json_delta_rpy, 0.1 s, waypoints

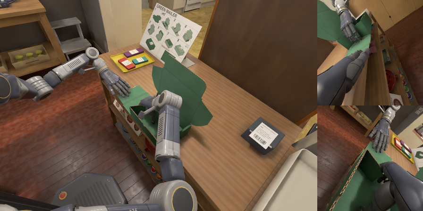R 523 43 877, 1 1 -100, 3 100 1, 80, tips 15 -3 123, 21 90 125, 3 94 125, -13 87 122, -28 88 110. L 482 309 825, 7 -22 -97, -23 94 -23, 30, tips 56 -104 74, 26 -144 96, 5 -154 101, -17 -145 97, -40 -123 85. Base. Camera 262 -302 1485, 44 46 -77, 78 -62 7

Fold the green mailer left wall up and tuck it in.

{"right": {"position": {"x": -1.5, "y": -7.4, "z": -7.2}, "rotation": {"roll": -1.4, "pitch": 0.5, "yaw": -0.5}, "grip": 0.58, "thumb": {"thumb_x": 0.0, "thumb_y": 10.0, "thumb_z": 1.1}, "index": {"index_x": 0.0, "index_y": -2.9, "index_z": 0.9}, "middle": {"middle_x": 1.0, "middle_y": -26.7, "middle_z": -2.5}, "ring": {"ring_x": 0.0, "ring_y": 0.2, "ring_z": 0.0}, "little": {"little_x": 0.0, "little_y": 0.1, "little_z": -1.0}}, "left": {"position": {"x": -1.4, "y": 1.5, "z": -6.5}, "rotation": {"roll": 2.4, "pitch": 1.5, "yaw": -0.6}, "grip": 0.16, "thumb": {"thumb_x": 0.0, "thumb_y": 0.1, "thumb_z": 0.5}, "index": {"index_x": 0.2, "index_y": 0.3, "index_z": -0.1}, "middle": {"middle_x": 2.2, "middle_y": 22.1, "middle_z": 19.0}, "ring": {"ring_x": -0.4, "ring_y": 0.6, "ring_z": 0.3}, "little": {"little_x": 0.1, "little_y": 0.2, "little_z": -0.2}}, "base": {"forward": 0.0, "left": -0.1, "turn_left": 0.0}}
